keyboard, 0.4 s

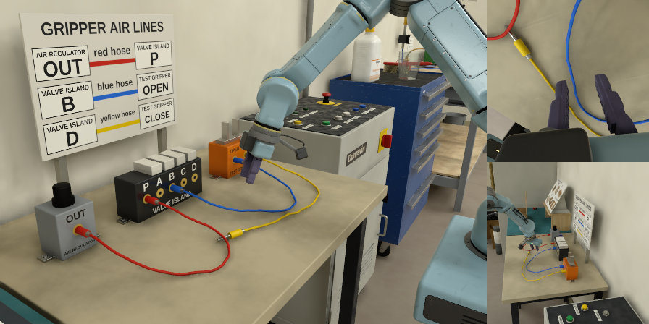R 18 338 871, -30 95 -9, -29 0 96, 30. Base. Camera 436, 0 33 94, 100 -1 0

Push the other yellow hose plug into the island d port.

> a6 f25 s71 q15
